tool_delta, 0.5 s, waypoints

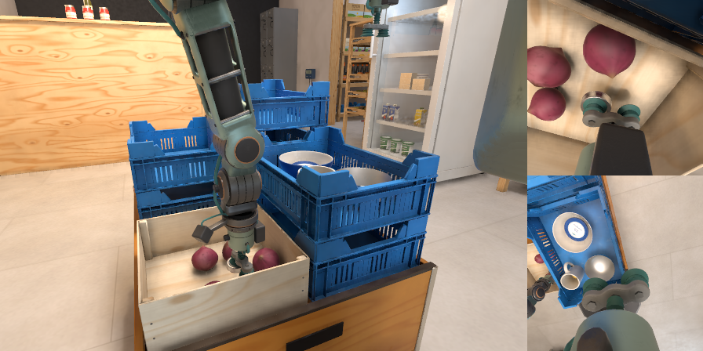R 273 -79 788, 0 100 0, 92 0 39, 40. L -49 384 505, -1 100 2, 48 2 -88, 0. Camera 816, 0 33 94, 100 1 0

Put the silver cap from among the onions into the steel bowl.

R500500500 L560487310477516485500
